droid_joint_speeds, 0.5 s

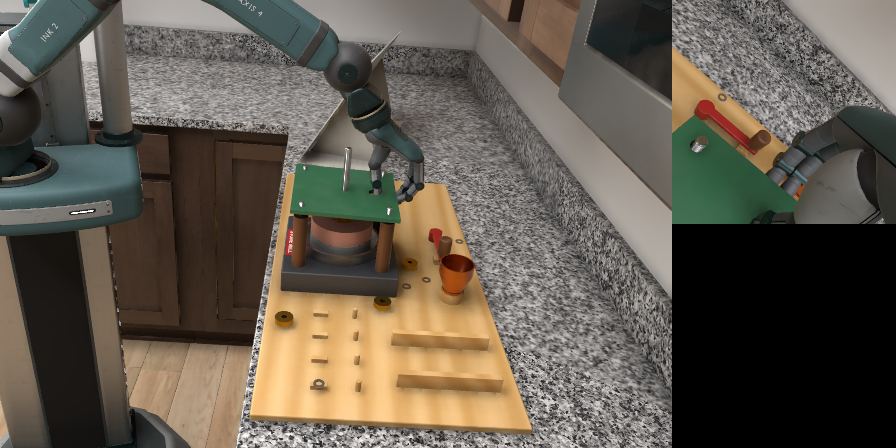R joints -71 34 86 29 1, 253 611 1077, -4 -9 -99, 33 94 -10, 21, tips 15 28 124, 24 64 125, 7 64 125. Torso joints 700. Base. Camera 1145 179 1556, -82 31 -49, 31 95 8

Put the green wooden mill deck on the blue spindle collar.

[0.00, -0.01, 0.07, -0.11, -0.01, 0.94, 0.000, 0.000, 0.000, 0.000, 0.000, 0.000, 0.000, 0.000, 0.000, 0.000, 0.000, 0.000, 0.000]
